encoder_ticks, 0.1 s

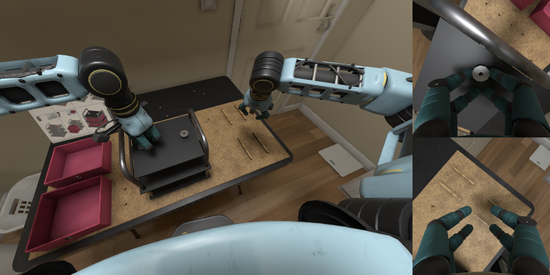R joints 102 61 -98 123 71 -94 -170, 471 -271 207, 32 -27 -91, -64 -77 0, 30, tips 18 -23 131, 19 23 131, -19 23 131, -19 -23 131. L joints 114 43 -102 119 107 -85 -64, 390 118 228, 0 0 -100, 73 68 0, 22, tips 19 19 130, 19 -20 131, -19 -10 128, -19 10 128. Torso joints 633. Base. Camera 125 -15 583, 56 -11 -82, -19 -98 0
3205,2744,936,3443,2860,981,119,30,18,-23,131,19,23,131,-19,23,131,-19,-23,131,3343,2536,884,3400,3265,1076,1321,22,19,19,130,19,-20,131,-19,-10,128,-19,10,128,633,0,0,2048

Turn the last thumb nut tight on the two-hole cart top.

3205,2744,936,3443,2860,981,119,30,18,-23,131,19,23,131,-19,23,131,-19,-23,131,3324,2537,910,3420,3258,1065,949,8,19,13,129,19,-11,129,-19,-10,128,-19,10,128,633,0,0,2048
